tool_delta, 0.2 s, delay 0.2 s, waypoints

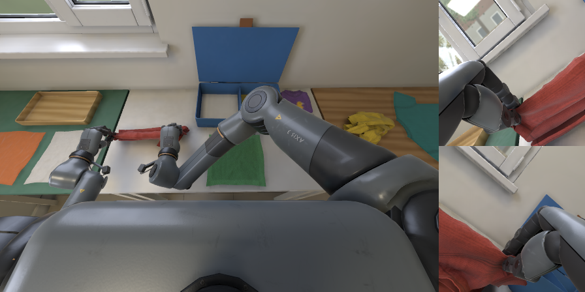R -194 528 334, 0 76 65, -2 -65 76, 0, tips 15 37 124, 24 51 125, 6 52 125, -13 48 121. L -464 538 328, -2 77 64, 1 64 -77, 0, tips 15 -38 124, 24 -51 125, 6 -53 125, -13 -48 121. Base. Head 0 63. Camera 626, 0 89 45, 100 0 0

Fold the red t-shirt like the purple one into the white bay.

R499466508502500500500t506532485i498480490m500490495r499501500 L500531508500500500501t507466484i498520491m500510495r499499500 B500500500 E497499
